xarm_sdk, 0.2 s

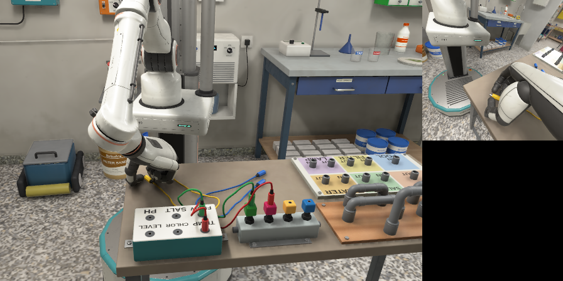R 495 47 -2, -24 -24 -94, -71 70 0, 5, tips 25 47 154, 25 87 156, 9 62 105, -14 57 94, -30 55 84. Base. Camera 1348 288 547, -90 -7 -43, -9 100 3
arm.set_servo_cartesian([495.0, 47.2, -2.4, -179.9, -20.0, -134.6])
arm.set_gripper_position(34)
arm.move_thumb(24.8, 47.3, 154.3)
arm.move_index(25.3, 86.6, 156.3)
arm.move_middle(8.8, 61.6, 105.3)
arm.move_ring(-13.9, 57.2, 94.1)
arm.move_little(-30.4, 55.1, 84.2)
base.move(0.0, 0.0, 0.0)

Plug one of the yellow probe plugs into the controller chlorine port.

arm.set_servo_cartesian([502.2, 54.8, -3.3, -179.9, -20.0, -134.7])
arm.set_gripper_position(38)
arm.move_thumb(24.3, 46.3, 155.2)
arm.move_index(24.9, 86.7, 156.1)
arm.move_middle(8.9, 62.0, 105.5)
arm.move_ring(-14.0, 56.6, 94.1)
arm.move_little(-30.2, 55.1, 84.2)
